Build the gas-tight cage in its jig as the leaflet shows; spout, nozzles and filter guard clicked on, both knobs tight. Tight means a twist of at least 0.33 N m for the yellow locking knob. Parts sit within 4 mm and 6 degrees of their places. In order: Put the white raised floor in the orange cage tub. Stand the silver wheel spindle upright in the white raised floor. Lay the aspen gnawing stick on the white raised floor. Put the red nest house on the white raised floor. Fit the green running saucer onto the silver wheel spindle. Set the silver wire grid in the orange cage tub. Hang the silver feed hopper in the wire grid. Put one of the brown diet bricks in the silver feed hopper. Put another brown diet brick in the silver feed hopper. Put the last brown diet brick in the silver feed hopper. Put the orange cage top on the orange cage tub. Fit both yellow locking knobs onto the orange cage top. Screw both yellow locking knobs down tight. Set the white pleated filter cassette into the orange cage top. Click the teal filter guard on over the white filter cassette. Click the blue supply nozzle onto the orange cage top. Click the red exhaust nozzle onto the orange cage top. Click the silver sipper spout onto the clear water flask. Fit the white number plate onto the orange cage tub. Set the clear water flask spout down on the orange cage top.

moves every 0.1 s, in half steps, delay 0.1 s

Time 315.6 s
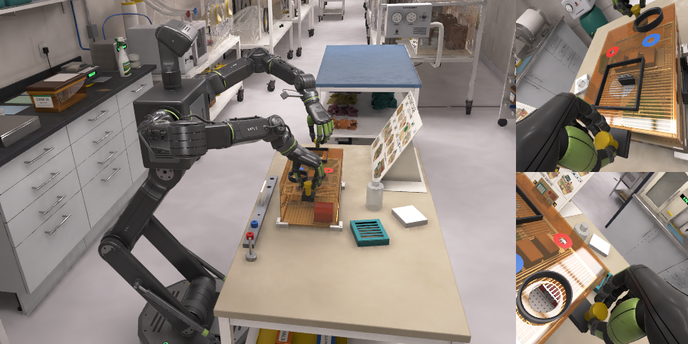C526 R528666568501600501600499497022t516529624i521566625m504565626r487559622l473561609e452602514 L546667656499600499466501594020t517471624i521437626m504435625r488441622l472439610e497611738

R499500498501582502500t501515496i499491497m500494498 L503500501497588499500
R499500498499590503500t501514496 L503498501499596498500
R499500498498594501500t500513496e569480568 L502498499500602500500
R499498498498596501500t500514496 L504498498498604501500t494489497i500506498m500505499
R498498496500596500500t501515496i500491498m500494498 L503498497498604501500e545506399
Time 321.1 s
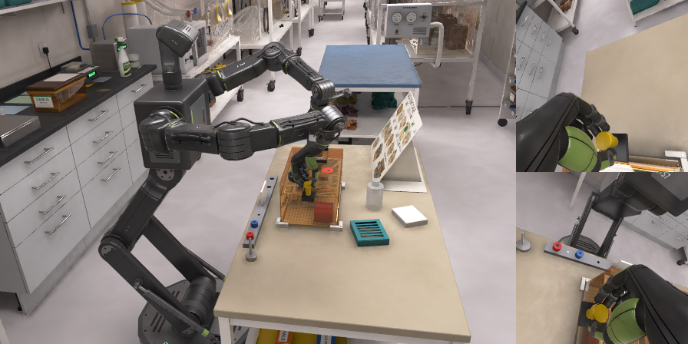C526 R528665567515599491417517553024t515527625i521566626m504567626r487563622l473565609e477614531 L547667657505599484530483406024t515474625i521435626m504435626r488436622l473434610e510596699

Rt502525491i499487496m500493497l500499500 Lt502478493i499514496m500504498
Rt502519494i500490497 Lt502477492i499514495m500505497
Rt502520494i500489497m501492498r500499500l500499500 L496498502500502500500i499515496m500506498r500502500l500502500
R497498503499528498500t502519494 L498498501500530500500t502479493
R498498505499568498500t501517495m501493498 L501496502498572501500e492488517
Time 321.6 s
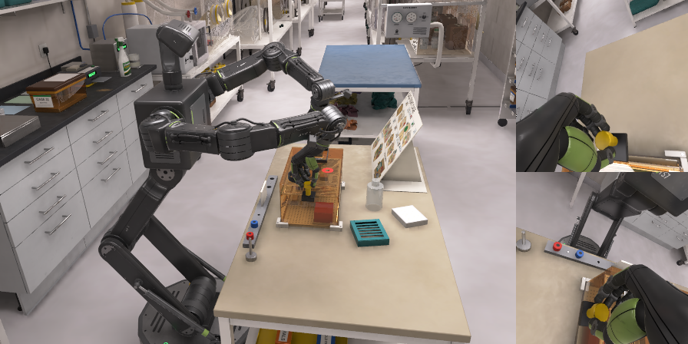C526 R528666567514599490418517555020t515530624i522564625m504566626r487561622l473563609e477614531 L547667656504599484527483405021t516471624i521436626m504435625r488441622l473439610e510596698

R497498503500592500500i499490497 L500498500498598501500t501481494i499514495
R499498503500598500500t501514496i499492498m500494498e463494462 L502498499500604500500t500484495i500513496m501504498
R502498504500598500500t502515496 L502498499499604498500t498488497i500511497m501503499
R502498504499596498500t502516495i499491498m500493498 L501498497497604499500t498490497i500509497m501502499e484498553
R503498501499596498500t502517494i499490497m500492497 L501498497498604501500t497491498i499508498
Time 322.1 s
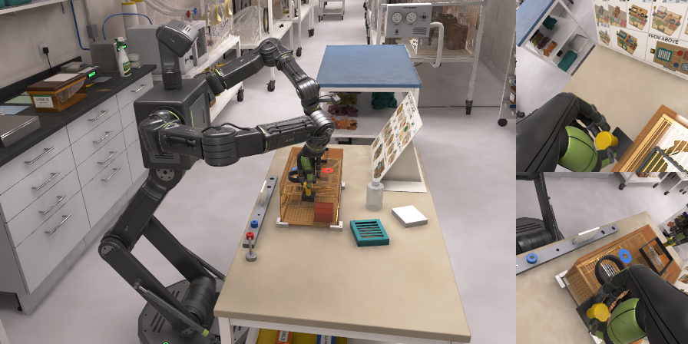C526 R527665568502598483487518598021t515529624i522564625m504566626r487560622l473562609e468613522 L547667656489598486443482420021t517472624i522436626m504436625r488442622l473440610e508594707

R503498501500598500500t502516495i499491497m500493497e457480471 L500498496500604500500t498491498
R502498499500598500500t502514496 L498498496500604500500t498490498
R502498499499598498500 L497498497498604501500t499489497e479518560
R503498497499596498500t502516496 L497498497498602501500
R503498497500594500500t502517495i498490497e488464503 L495498498500600500500t499490497m500501500
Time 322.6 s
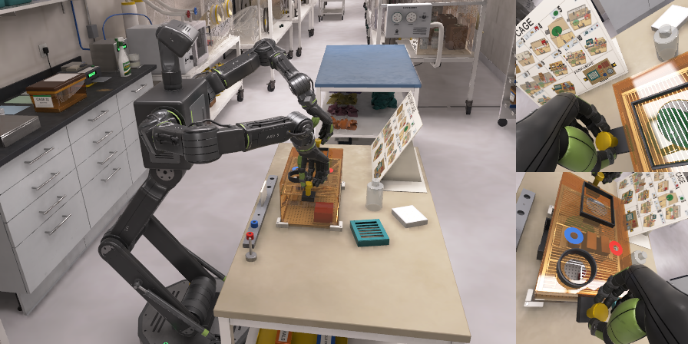C526 R528666569488598488569518571021t515529624i522564625m504566625r487560622l473562609e457608515 L547667655481598501402481502022t516473624i521436626m504436625r488442622l473440610e503597723

R501498497498592501500t501518494 L495498498500598500500
R500498496498590501500 L495498498498596501500m500502500
R499498494498590501500 L496498500498596501500t498489497
R499498494498590501500i500489497e520468526 L496498500498596501500t498488497i500509497m500502499
R499500494498590501500 L496498500498596501500t498489497e515546495
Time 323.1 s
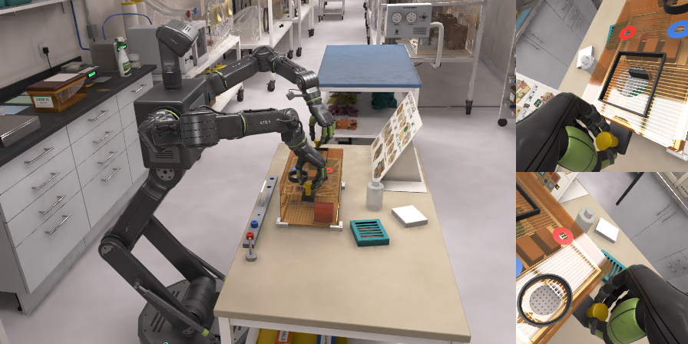C526 R528666569482598501598518496021t516530624i521565625m504566625r487560622l473562609e456599517 L547667655489598515442481579022t516473624i521436626m504436625r488442622l473440610e500605732

R498500495498594501500 L494498501501600502500
R497498493498598501500 L494498501501602502500t498488497
R497498493498598501500t500515495i498490497e542478549 L494498501499604503500t498486496i499511497m501503499
R495500494498598501500t500517495i498489497e541480552 L495498502499606503500t498483495i499512497m501504499
R495498494499598503500e540490550 L495498502501606502500
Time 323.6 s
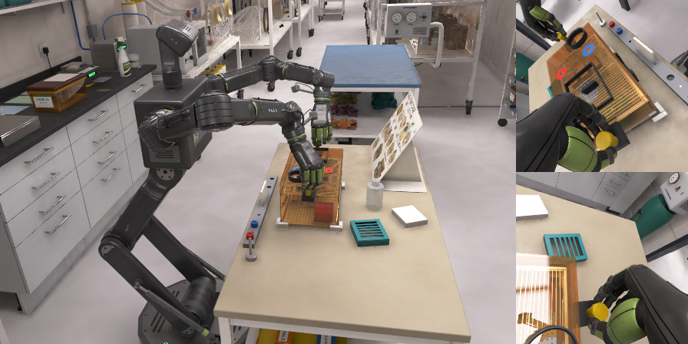C526 R529666568490598515560518422021t516529624i521565625m504566625r487560622l473562609e465592527 L546667656505598517529482594021t516472624i522436626m504435625r488442622l473440610e506615727

R493498494501598502500e538498546 L495498502501606502500t498485496m500504499e530502434
R491500495501598502500m501494498e537502543 L496498502501606502500t498487497i499511497e525492434
R490498498499598503500 L496498502502604499500t497488497m500504499
R490498498499598503500t500517494i500491497 L496498502502604499500t497490497i499510497m500503499
R491500500501586502500t500511497i500494498m500496499 L496498502503592501500t498493498i499506498m500502499e514498448
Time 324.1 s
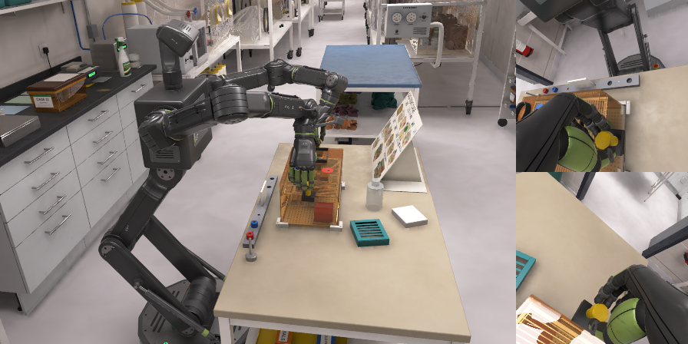C526 R529666568505598517475518405021t515529624i521564625m504566625r487560622l473562609e474591539 L547667657517598505594482528021t516471624i522436626m504435625r488442622l473440610e512615712

R491498500501548502500t500503500i500499500m500499500 L497498499503554501500t500498500i500502500m500501500
R494498501501516502500t501499500i499502500m500501500r500502500l500502500 L497498499503518501500t501501500i500498500m500498500r500498500l500498500
Rt501497500i499504500m500504500r500504500l500504500 L496498500t500503500i500497500m500496500r500496500l500496500
Rt500494500i500508500m500507500r500509500l500509500 Lt499506500i500492500m500493500r500491500l500491500
Rt500493500i500508500r500511500l500511500 Lt498508500i500491499m500493500r500490500l500489500
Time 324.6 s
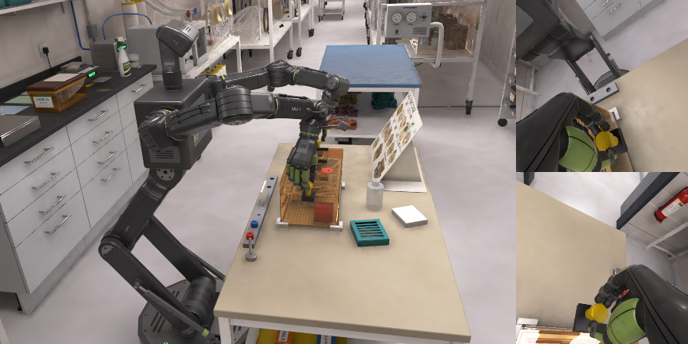C526 R528666567510598515447517417029t516524625i521568625m504569625r487564622l472566609e477593542 L547667657517599500598483496029t517475624i522432626m504431625r488438622l473436610e514615706

Rt499495500i500505500r500510500l500509500 Lt499505500i500494499m500496500r500489500l501490500
Rt500498500r500505500 Lt499502500i499499499l500493499
hold
Rt500501500
R498498501500486500500 L497498499500486500500i500501500l500499500
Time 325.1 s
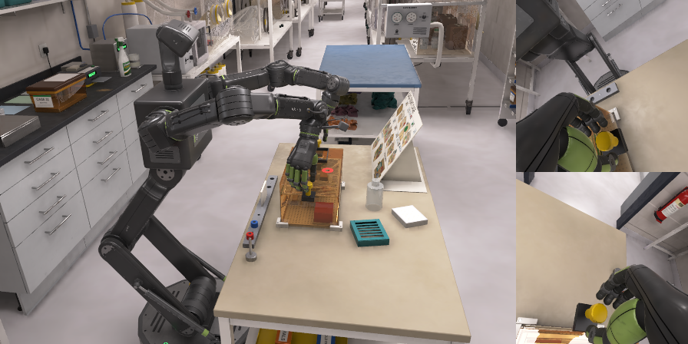C526 R528666567509598515447518417038t515520625i521573625m504573626r487573622l472575609e477593542 L547667657517599500598483496038t515480624i521426625m504427625r488427622l473425609e514615705

R498498501500444500500e489490490 L497498497500446500500
R500498500502408499500 L497498497500410500500
R501498502502392499500 L497496497500394500500e482500554
R501496502500390500500 L497498497500390500500
R499496503500390500500e461500456 L498496496500390500500e477492561
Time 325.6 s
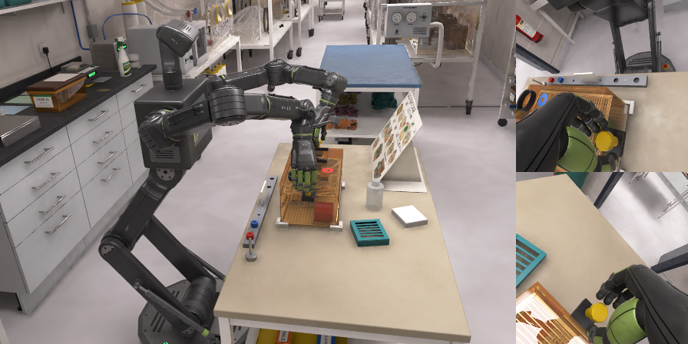C526 R529666568497598518511518402037t515521625i521573625m504573626r487573622l472575609e473592536 L546667656513598511580482557037t515480624i521427625m504427625r488427622l473424609e512615713

R499498503500390500500 L500498496499390498500
R499498503502388499500e455514448 L502496495499390498500e470482555
R497498503502390499500 L503496497500392500500
R496500502502392499500 L504496498500394500500
R496500502502394499500e464530459 L502498499499396498500e476460524
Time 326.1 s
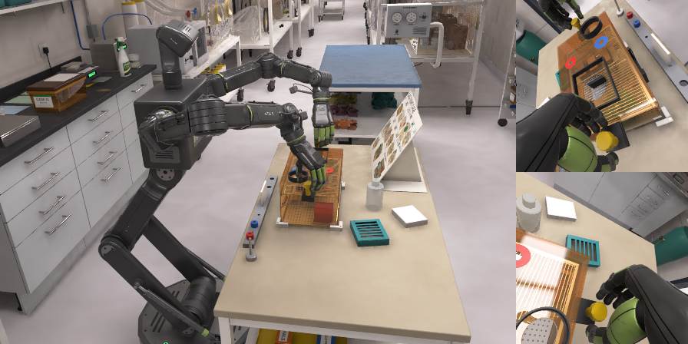C526 R528666568483598507590519460037t515521625i521573625m504573626r487573622l472575609e461594523 L546667656497598519493481598037t515480625i521427625m504427625r488427622l473424609e505612728

R496498502502400499500 L502498499499400498500
R496498502502404499500 L500496500499404498500e487456499
R496500502502404499500 L501498502500406500500
R496498502500406500500 L501498502500408500500
R496498500500406500500 L501498502500406500500e508466468
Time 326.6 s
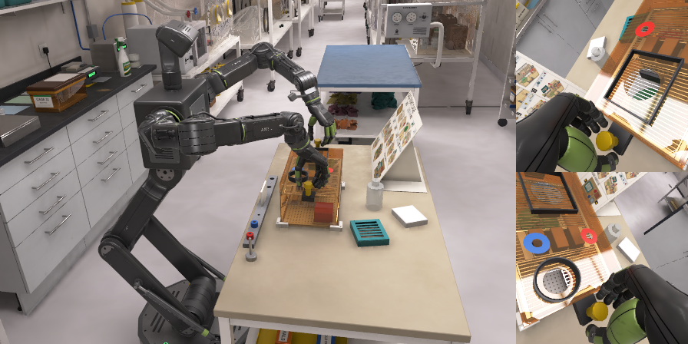C526 R528666568484598492586518547037t515521625i521573625m504573626r487573622l472575609e455603515 L547667655484598511419481555037t515480625i521427625m504427625r488427622l473424609e500601731

R496498500502402499500 L502498504500402500500
R496498500502398499500 L502498504500400500500
R496500500500394500500 L500498504500396500500e519474439
R496500500499390498500 L500498504502392499500
R496498500502388499500e554514542 L498498505502390499500
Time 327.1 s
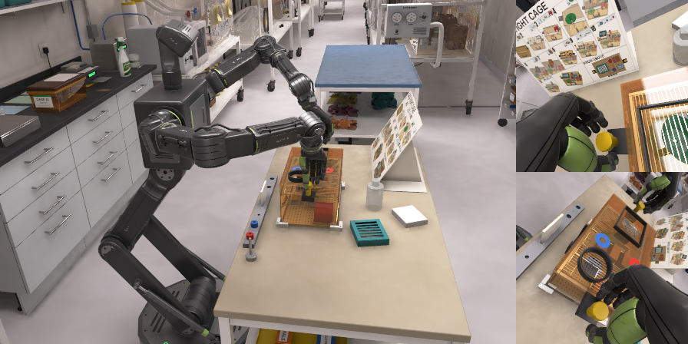C526 R528666568499598482502518598037t515521625i521573625m504573626r487573622l472575609e464613519 L548667656483598493411482458037t515480625i521427625m504427625r488427622l473424609e504592716

R496498500500388500500 L495498504500390500500
R497498499500388500500 L494498505500390500500e518498437
R497498497500388500500 L494498505501390502500e517502440
R497498497499390498500 L493498503501392502500e516510447
R497498499497404499500 L494498501500406500500e513514461
